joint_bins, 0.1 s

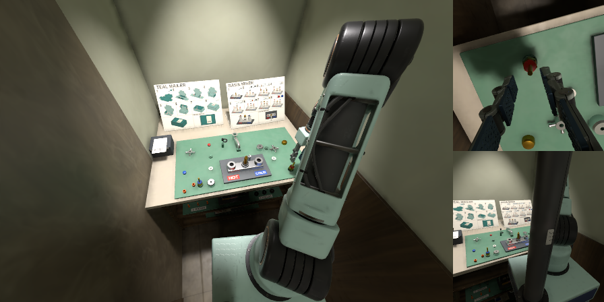R joints 24 35 -11 103 9 42 -47, 447 -264 116, 0 -1 -100, -13 99 -1, 36. Torso joints 399. Base. Camera -2 129 712, 66 -5 -75, -8 -100 0

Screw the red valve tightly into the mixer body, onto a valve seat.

129 132 129 130 129 122 127 67 128 128 128 128
